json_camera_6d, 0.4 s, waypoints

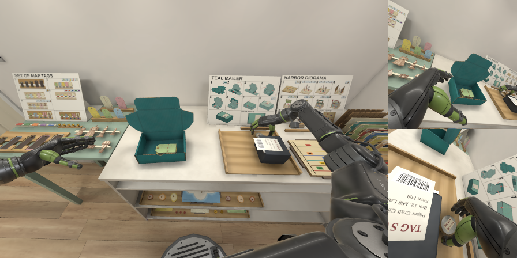R 378 30 732, 1 73 68, -90 -30 33, 68, tips 15 6 125, 21 88 126, 4 89 125, -12 89 122, -27 91 109. L -377 78 447, 89 17 43, 22 67 -71, 96, tips 15 12 123, 21 -106 124, 4 -107 126, -13 -107 122, -28 -103 103. Base. Camera 1403, 0 -73 -69
{"right": {"position": [0.378, 0.030, 0.732], "rotation": [-0.440, 0.616, -0.654, -0.898, -0.296, 0.326], "gripper": 0.068, "thumb": [0.015, 0.006, 0.125], "index": [0.021, 0.088, 0.126], "middle": [0.004, 0.089, 0.125], "ring": [-0.012, 0.089, 0.122], "little": [-0.027, 0.091, 0.109]}, "left": {"position": [-0.377, 0.078, 0.447], "rotation": [0.407, -0.723, -0.558, 0.220, 0.670, -0.709], "gripper": 0.096, "thumb": [0.015, 0.012, 0.123], "index": [0.021, -0.106, 0.124], "middle": [0.004, -0.107, 0.126], "ring": [-0.013, -0.107, 0.122], "little": [-0.028, -0.103, 0.103]}, "base": [0.000, 0.000, 0.000]}

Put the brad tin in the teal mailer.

{"right": {"position": [0.378, 0.043, 0.744], "rotation": [-0.452, 0.614, -0.647, -0.892, -0.304, 0.335], "gripper": 0.068, "thumb": [0.015, 0.006, 0.125], "index": [0.021, 0.088, 0.126], "middle": [0.004, 0.088, 0.125], "ring": [-0.013, 0.089, 0.122], "little": [-0.028, 0.091, 0.108]}, "left": {"position": [-0.378, 0.078, 0.447], "rotation": [0.413, -0.717, -0.562, 0.215, 0.676, -0.705], "gripper": 0.096, "thumb": [0.016, 0.012, 0.123], "index": [0.021, -0.106, 0.124], "middle": [0.004, -0.107, 0.125], "ring": [-0.012, -0.106, 0.121], "little": [-0.028, -0.105, 0.103]}, "base": [0.000, 0.000, 0.000]}
